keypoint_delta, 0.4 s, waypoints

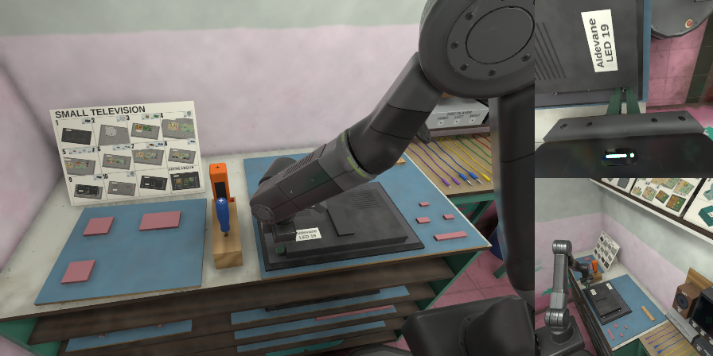R 33 577 398, 0 100 0, 16 0 -99, 8. Base. Camera 637, 0 66 75, 100 0 0

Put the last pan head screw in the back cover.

R501511500500500492498500508 B500500500
